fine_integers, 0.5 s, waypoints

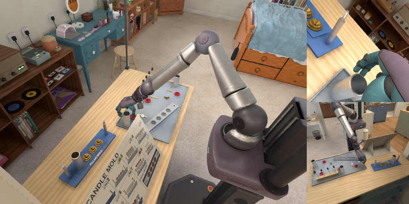R 612 -87 93, 0 0 -100, 96 29 0, 53, tips 14 13 124, 24 81 126, 6 81 125, -10 40 66, -22 39 59. Base. Camera 279 539 891, 20 -69 -70, -93 -35 8
61180,-8665,9350,-18722,-25197,-10,5313,1447,1281,12421,2409,8110,12558,630,8079,12487,-1017,4021,6614,-2175,3874,5933,0,0,0

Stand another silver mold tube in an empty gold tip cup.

61170,-8672,9106,-18744,-25205,-5,5347,1453,1251,12422,2407,8128,12559,627,8090,12487,-1021,4012,6612,-2148,3872,5932,-24,-12,1
